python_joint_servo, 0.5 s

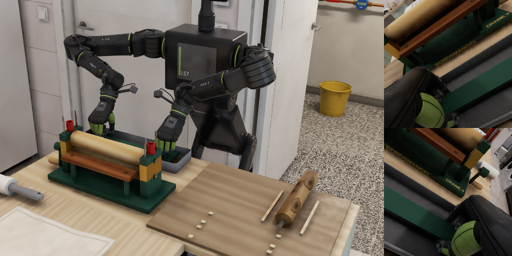R joints 81 67 -99 135 39 -64 83, 408 -204 889, 1 13 -99, 100 1 1, 17, tips 15 23 124, 15 68 125, 6 44 71, -10 40 64, -21 39 57. L joints 103 22 -119 126 45 -71 122, 405 23 890, 0 -12 -99, -100 -1 0, 18, tips 15 -23 124, 15 -69 125, 6 -44 73, -10 -40 65, -22 -39 59. Torso joints 401. Base. Camera 1625 722 1648, -82 -39 -42, -45 90 3
right.servo_j([1.421, 1.175, -1.730, 2.351, 0.684, -1.112, 1.441])
right.gripper.move(0.017)
right.move_thumb(0.015, 0.023, 0.124)
right.move_index(0.015, 0.068, 0.125)
right.move_middle(0.006, 0.044, 0.071)
right.move_ring(-0.010, 0.040, 0.064)
right.move_little(-0.021, 0.039, 0.057)
left.servo_j([1.792, 0.380, -2.085, 2.206, 0.780, -1.247, 2.121])
left.gripper.move(0.018)
left.move_thumb(0.015, -0.023, 0.124)
left.move_index(0.015, -0.069, 0.125)
left.move_middle(0.006, -0.044, 0.073)
left.move_ring(-0.010, -0.040, 0.065)
left.move_little(-0.022, -0.039, 0.059)
torso.move(0.401)
base.move(0.000, 0.000, 0.000)

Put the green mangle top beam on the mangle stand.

right.servo_j([1.423, 1.173, -1.729, 2.354, 0.688, -1.116, 1.437])
right.gripper.move(0.002)
right.move_thumb(0.018, 0.055, 0.113)
right.move_index(0.019, 0.039, 0.114)
right.move_middle(0.006, 0.044, 0.067)
right.move_ring(-0.010, 0.040, 0.059)
right.move_little(-0.020, 0.039, 0.055)
left.gripper.move(0.003)
left.move_thumb(0.018, -0.053, 0.114)
left.move_index(0.020, -0.038, 0.113)
left.move_middle(0.006, -0.044, 0.067)
left.move_ring(-0.010, -0.040, 0.059)
left.move_little(-0.020, -0.041, 0.055)
